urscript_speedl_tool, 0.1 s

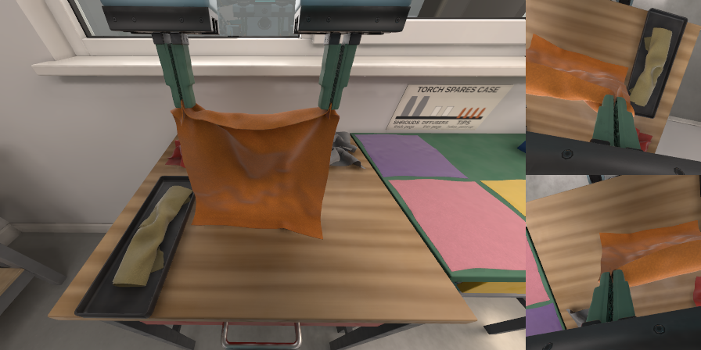R 93 91 259, -1 99 -14, -100 -1 2, 3. L -112 91 265, -1 99 -14, -100 -1 0, 2. Base. Head 0 42. Camera 1148, 0 67 74, 100 0 0

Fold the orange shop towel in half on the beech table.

speedl(in_tool([-0.098, -0.007, 0.034, 0.00, 0.00, 0.00]), a=5) # right
rq_move(242) # right
speedl(in_tool([-0.097, 0.002, 0.038, 0.00, 0.00, 0.00]), a=5) # left
rq_move(255) # left
set_base([0.000, 0.000, 0.00])
set_head([0.00, 0.00])
